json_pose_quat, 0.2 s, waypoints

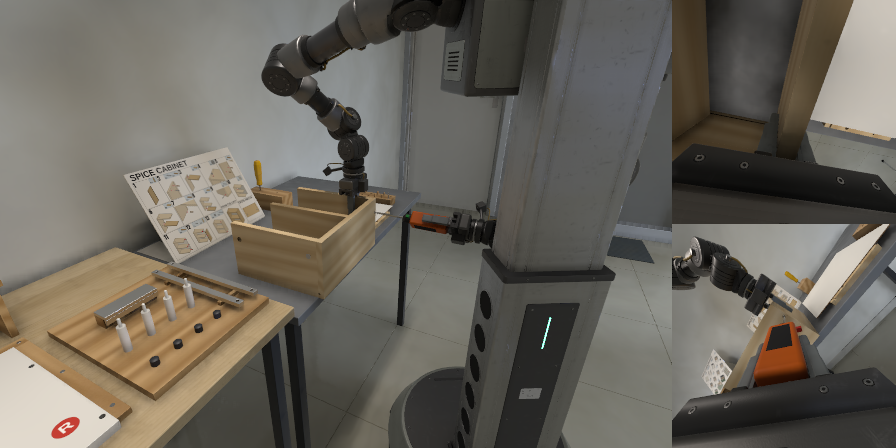R 209 156 853, 48 88 1, 63 -34 -70, 42. L 326 369 844, 0 1 -100, 88 -48 0, 16. Base. Camera -754 423 1279, 92 0 -40, -1 -100 -3
{"right": {"position": [0.209, 0.156, 0.853], "rotation": [0.566, -0.696, -0.102, -0.430], "gripper": 0.042}, "left": {"position": [0.326, 0.369, 0.844], "rotation": [0.003, -0.859, -0.512, -0.002], "gripper": 0.016}, "base": [0.000, 0.000, 0.000]}

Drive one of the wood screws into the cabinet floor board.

{"right": {"position": [0.215, 0.166, 0.854], "rotation": [0.565, -0.702, -0.101, -0.422], "gripper": 0.032}, "left": {"position": [0.321, 0.362, 0.840], "rotation": [-0.001, -0.863, -0.505, -0.001], "gripper": 0.000}, "base": [-0.001, 0.000, 0.000]}
